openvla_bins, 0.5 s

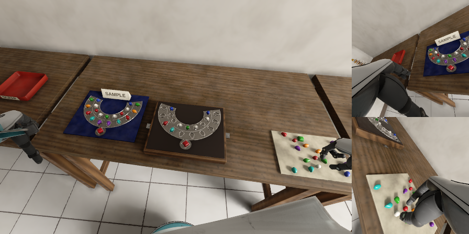R 502 145 557, -1 59 81, -38 -75 54, 10, tips 15 29 125, 15 64 126, 7 44 74. L -372 63 447, -1 59 81, 53 69 -50, 96, tips 15 12 123, 21 -106 124, 4 -106 125. Base. Head -12 53. Camera 595, 0 -60 -80

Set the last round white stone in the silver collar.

129 143 151 128 128 128 28 128 128 128 128 128 128 128 128 128 128 128 128 128 128 128 255 128 128 128 128 128 128 128 128 128 128 128 128 128 128
